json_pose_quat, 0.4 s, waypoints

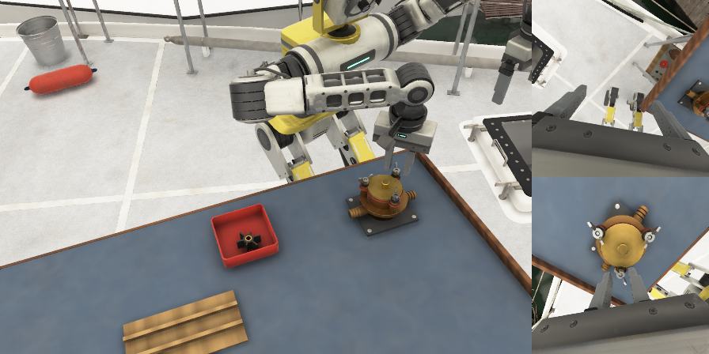R 417 -157 947, 0 0 -100, -86 -52 0, 28. L 459 131 1041, 0 0 -100, 0 -100 0, 110. Base. Camera 857 -721 1642, -61 34 -72, 55 83 -8
{"right": {"position": [0.417, -0.157, 0.947], "rotation": [0.002, 0.870, -0.492, -0.001], "gripper": 0.028}, "left": {"position": [0.459, 0.131, 1.041], "rotation": [0.000, -1.000, 0.000, 0.000], "gripper": 0.110}, "base": [0.000, 0.000, 0.000]}

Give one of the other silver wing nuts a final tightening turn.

{"right": {"position": [0.416, -0.158, 0.942], "rotation": [0.002, 0.871, -0.491, -0.001], "gripper": 0.000}}
